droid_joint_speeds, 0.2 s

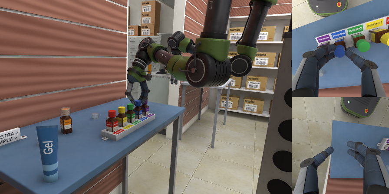R joints -13 3 113 -37 -104 -115, 478 -182 944, -3 6 -100, -42 90 7, 34, tips 0 -26 145, 12 25 147, -12 25 147. L joints -17 -3 110 -38 -109 -94, 432 172 888, -1 -6 -100, 15 99 -6, 22, tips 0 20 145, 12 -19 146, -12 -19 146. Torso joints 686. Base. Camera -155 765 1091, 66 -72 -22, -74 -68 4

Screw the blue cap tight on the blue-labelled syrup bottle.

[0.00, 0.00, 0.00, 0.00, 0.00, 0.00, 0.73, 0.000, 0.000, 0.000, 0.000, 0.000, 0.000, 0.000, 0.000, 0.000, -0.01, -0.08, 0.08, 0.04, 0.33, -0.41, 0.98, 0.000, -0.073, -0.030, 0.000, 0.053, -0.017, 0.000, 0.052, -0.017, 0.000, 0.000, 0.000, 0.00]
